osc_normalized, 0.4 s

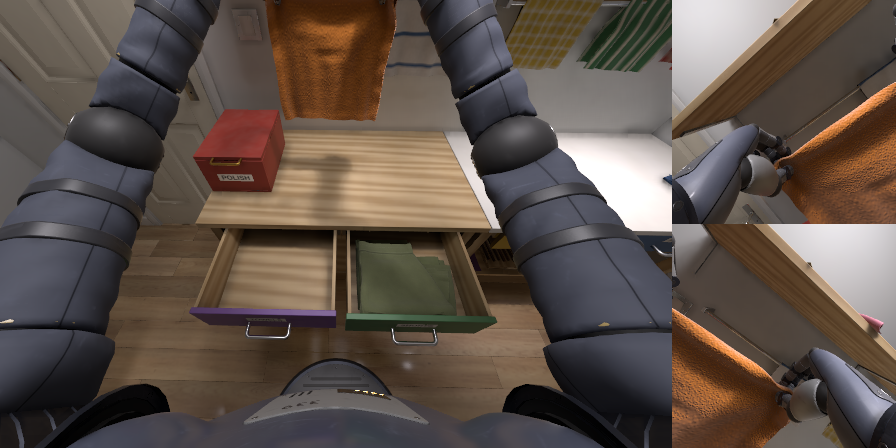R 791 -96 656, 61 -2 -79, 79 -2 62, 1, tips 14 42 122, 17 59 125, 4 58 125, -12 52 119, -27 54 109. L 799 128 653, 61 -2 -79, -79 2 -61, 0, tips 17 -44 122, 26 -58 126, 5 -57 125, -12 -49 119, -28 -53 109. Base. Head 0 52. Camera 126 0 731, 62 0 -79, 0 -100 0

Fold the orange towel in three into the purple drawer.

[-0.121, 0.075, -0.077, 0.002, 0.016, 0.000, 0.99, 0.000, 0.000, 0.000, 0.000, 0.000, 0.000, 0.000, 0.000, 0.000, 0.000, 0.000, 0.000, 0.000, 0.000, 0.000, -0.127, 0.077, -0.076, 0.000, 0.016, 0.000, 1.00, 0.000, 0.000, 0.000, 0.000, 0.000, 0.000, 0.000, 0.000, 0.000, 0.000, 0.000, 0.000, 0.000, 0.000, 0.000, 0.000, 0.000, 0.000, 0.000, 0.000]
